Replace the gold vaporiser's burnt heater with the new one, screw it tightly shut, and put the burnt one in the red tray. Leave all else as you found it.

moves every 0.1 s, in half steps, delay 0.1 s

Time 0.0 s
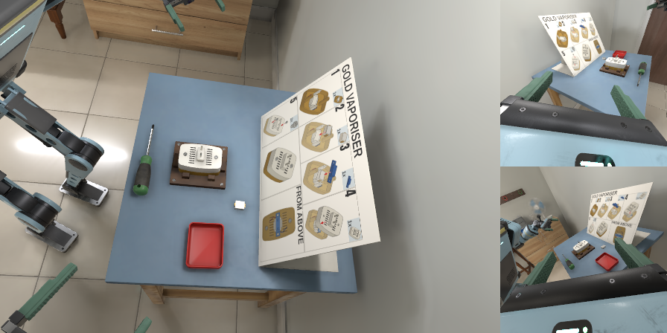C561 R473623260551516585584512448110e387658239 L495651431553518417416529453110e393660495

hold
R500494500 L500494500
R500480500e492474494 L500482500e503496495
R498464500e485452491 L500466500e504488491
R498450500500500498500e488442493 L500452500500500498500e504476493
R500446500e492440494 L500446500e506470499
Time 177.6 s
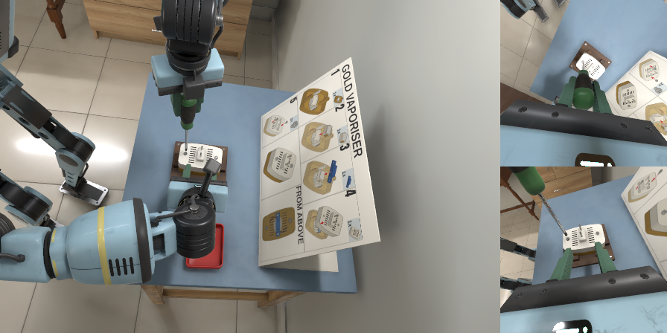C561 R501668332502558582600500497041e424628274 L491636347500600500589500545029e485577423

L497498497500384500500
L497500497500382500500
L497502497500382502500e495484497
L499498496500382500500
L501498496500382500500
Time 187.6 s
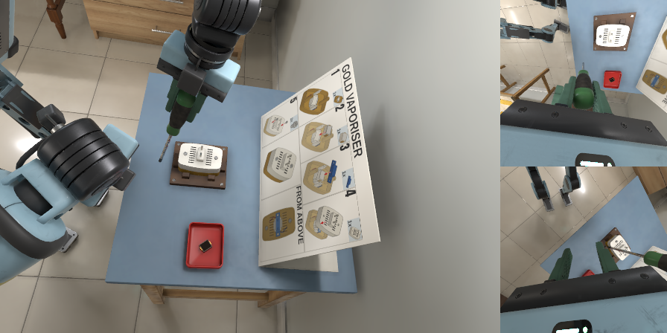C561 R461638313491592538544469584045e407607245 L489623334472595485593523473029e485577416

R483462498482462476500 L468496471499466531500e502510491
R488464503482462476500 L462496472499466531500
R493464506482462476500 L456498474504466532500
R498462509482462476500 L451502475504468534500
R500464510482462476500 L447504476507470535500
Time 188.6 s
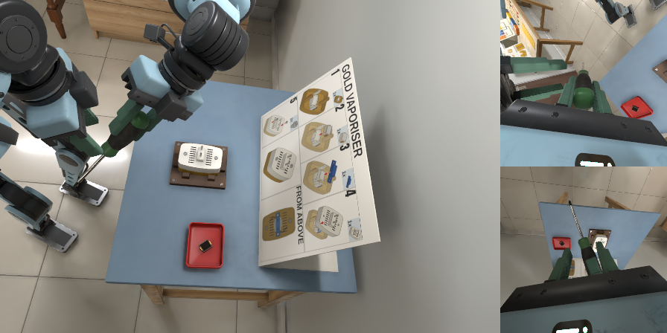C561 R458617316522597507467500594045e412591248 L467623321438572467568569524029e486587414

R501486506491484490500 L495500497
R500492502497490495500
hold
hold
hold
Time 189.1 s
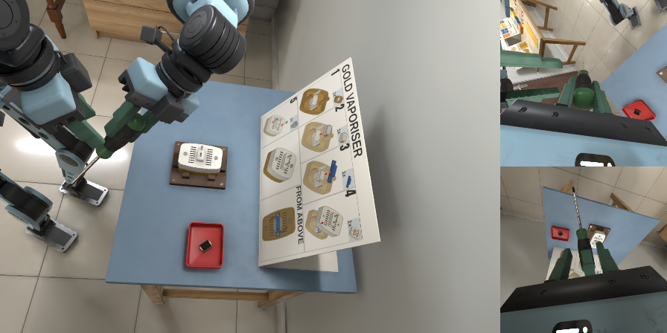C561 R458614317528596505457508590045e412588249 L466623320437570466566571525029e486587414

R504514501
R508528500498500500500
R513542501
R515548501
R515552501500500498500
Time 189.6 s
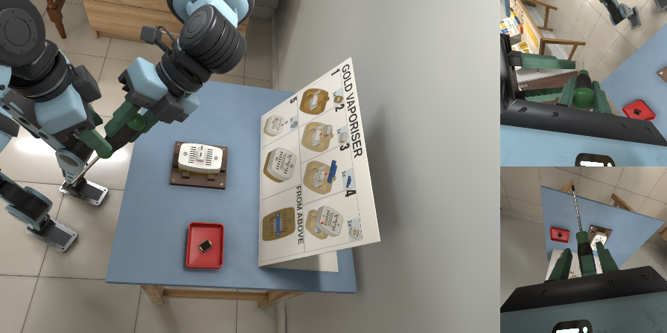C561 R460621318527596504457508590045e413590249 L466623320437570466566571525029e486587414

R513548501
R509528502
hold
R500500500
hold
R500500500500500500460
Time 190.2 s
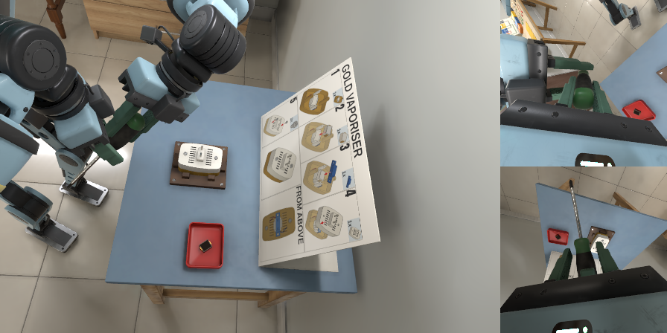C561 R463629318528596504457509590045e413596249 L466623320437570466566571525029e486587414

R500500500500500500460
R500500500500500500460
R500500500500500500470
hold
hold
L500500500500498500517
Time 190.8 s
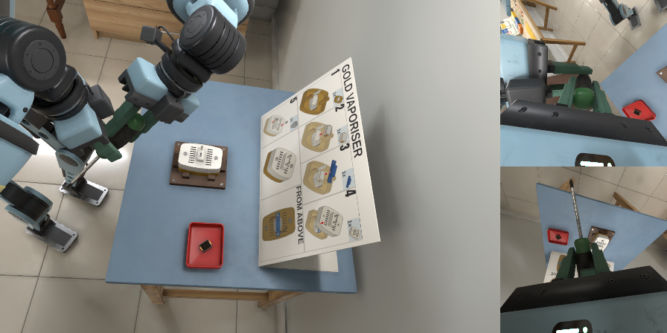C561 R463629318528596504457509590029e413596249 L466623320437570467566571525029e486587414

hold
hold
hold
L507492504
L517480510
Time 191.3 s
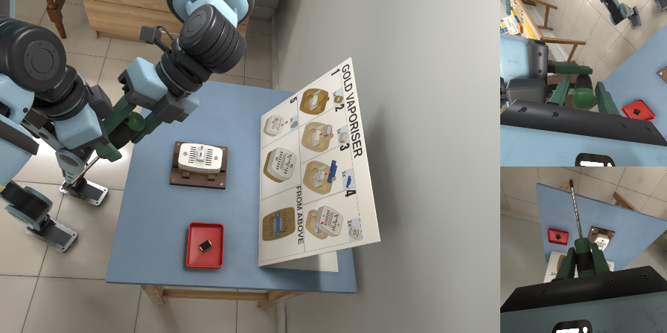C561 R463629318528596504457509590029e413596249 L466623320438570466566571525046e486587415

L531466517
L543454522
L543450524
L536458520
L526470514500502500500
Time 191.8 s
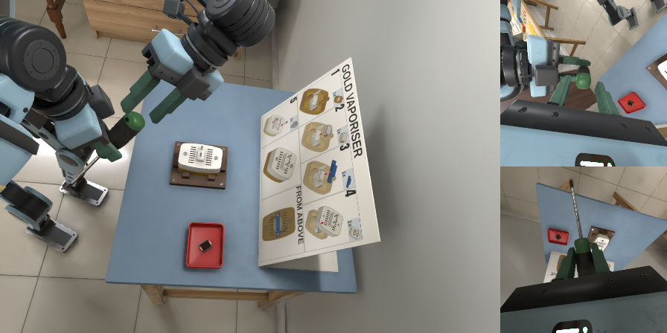C561 R463629318528596504457509590029e413596249 L476611326438570466566571525046e486583417

L516482508
L507492504
hold
hold
hold
R501514506503510503500
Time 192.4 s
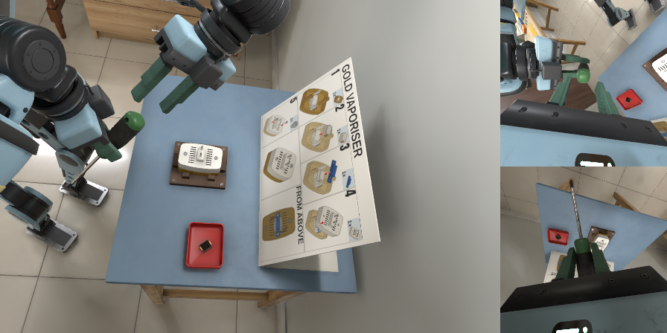C561 R463629318528596504457509590029e413596249 L478609327437570466566571525046e486582417

R503532512506522509500
R502550518509532512500
R503560522512540514500
R504566526512544514500
R506564525512546514500
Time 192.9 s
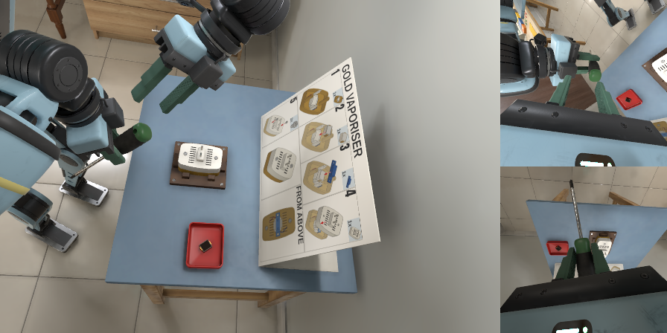C561 R463639321521598505478500598029e416601252 L478609327437570466566571525046e486582417

R504562526512546516500
R504562526512544516500
R504558524512544514500
R503554522514544513500
R503550520514546515500
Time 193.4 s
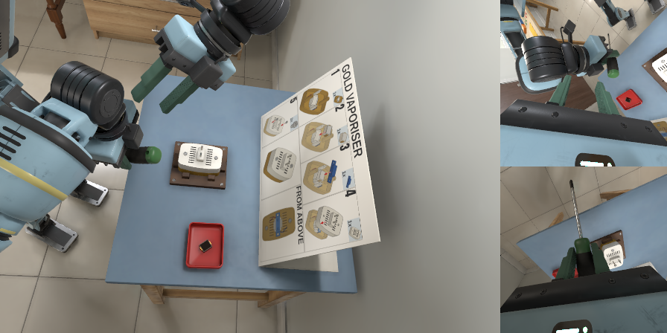C561 R465657329510599510525488596029e419615259 L478609327437570466566571525046e486582417

R503544520512546516500
R505538519512544516500
R504534517512544514500
R503528514512544514500
R503522514512544514500
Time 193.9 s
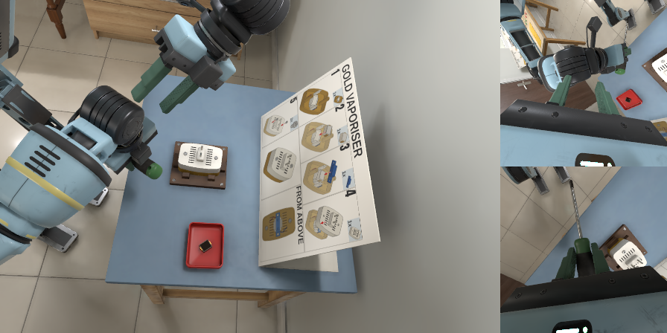C561 R466668334502598519564484575029e418624262 L478609327437570466566571525046e486582417

R503518512514544515500
R501516512514544515500
R502510508512546516500
R502506508512544514500
R504506507512544514500
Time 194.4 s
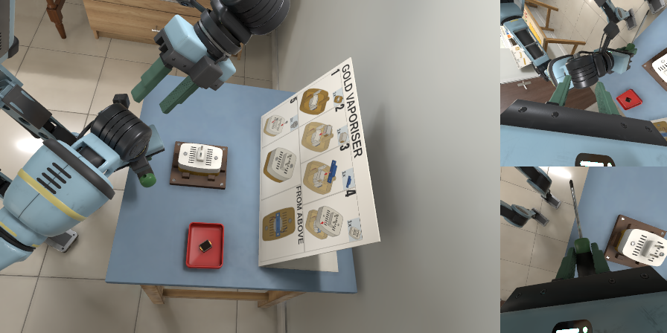C561 R467672336498595530589488544029e416629263 L478609327437570466566571525046e486582417

R504506507512546516500
R504506507512546516500
R503510512512542514500
R503528520508526508500
R502546526503512503500
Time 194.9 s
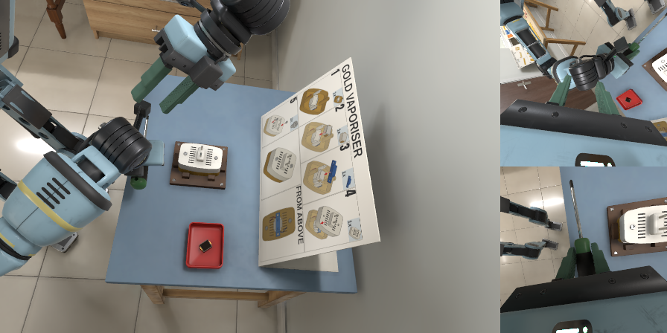C561 R468674339500591541600498503029e413634263 L478609327437570466566571525046e486582417

R499556519
R500554508
R500544500
R500530498
R500514500
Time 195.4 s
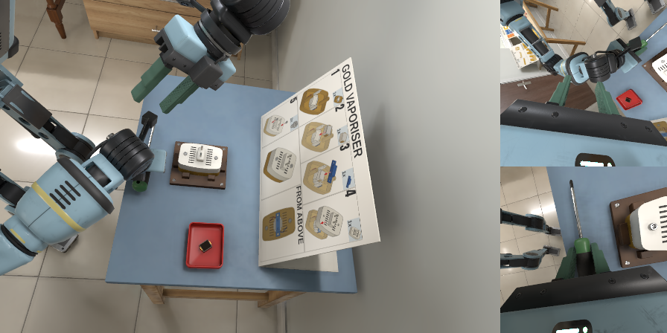C561 R468687342501591542600500498029e411640266 L478609327437570466566571525046e486582417

R500504500
hold
hold
R500502500500500500521
hold
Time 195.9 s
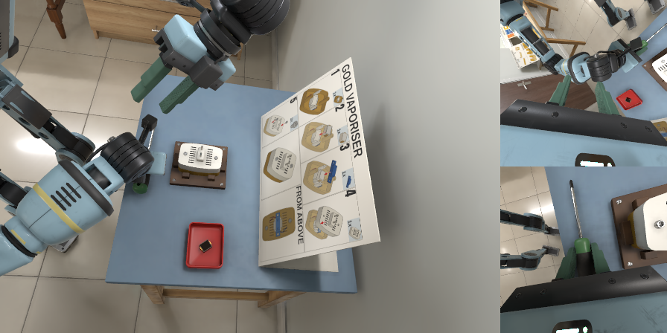C561 R468689342501591542600500498031e411641267 L478609327437570466566571525046e486582417

hold
hold
R502494500
R503480495
R500462494
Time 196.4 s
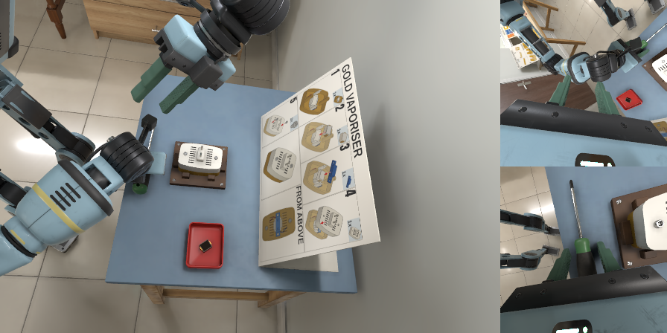C561 R468688342501591542600500498050e411641266 L478609327437570466566571525046e486582417

R500448492
R499436488
R500426484
R501420479
R501416477
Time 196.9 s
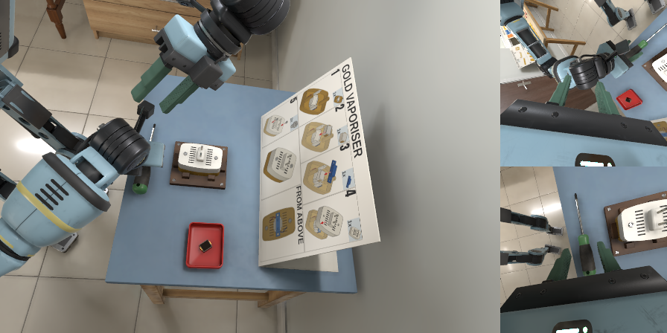C561 R468669338502591542600499498050e413633261 L478609327437570466566571525046e486582417

R499420480
R500432484
R499452488
R500474492
R499488496
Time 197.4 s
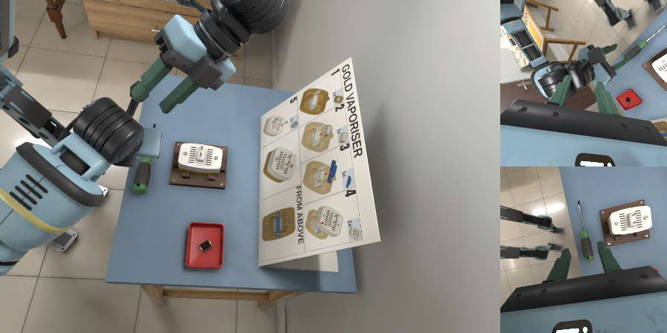C561 R468654334501591542600500498050e414626259 L478609327437570466566571525046e486582417

R500496500
hold
hold
hold
hold
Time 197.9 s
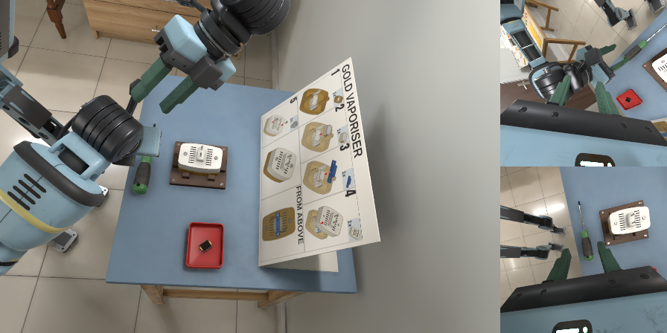C561 R468653334501591542600500498050e415625258 L478609327437570466566571525046e486582417

hold
hold
hold
hold
hold
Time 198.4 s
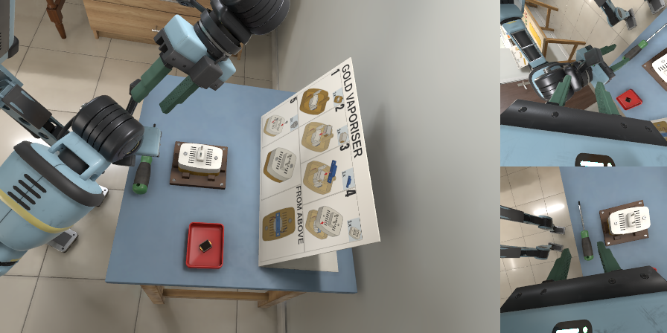C561 R468653334501591542600500498050e415625258 L478609327437570466566571525046e486582417

done
